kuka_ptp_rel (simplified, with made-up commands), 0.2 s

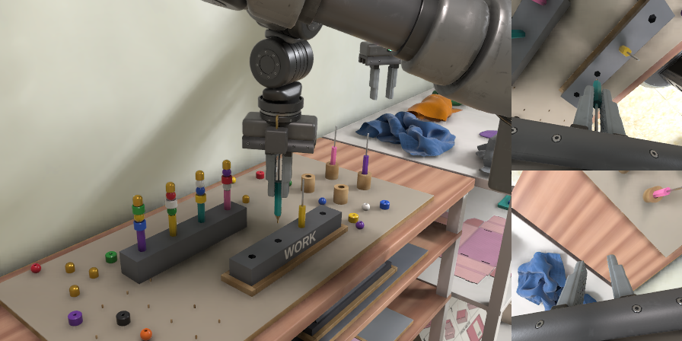R joints 124 27 -130 107 -59 23 -159, 519 -240 187, 0 1 -100, 58 81 0, 30. L joints 118 41 -119 130 -69 9 115, 422 275 150, 0 0 -100, -87 -49 -1, 10. Torso joints 699. Base. Camera -70 906 521, 60 -70 -39, -76 -65 0

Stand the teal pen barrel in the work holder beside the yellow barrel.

R: PTP_REL {A1 -0.03, A2 0.04, A3 -0.03, A4 -0.02, A5 0.02, A6 -0.02, A7 -0.06}
L: PTP_REL {A1 -2.58, A2 -0.38, A3 -0.47, A4 -0.54, A5 0.61, A6 -2.30, A7 -0.24}
L: GRIP(7.7)
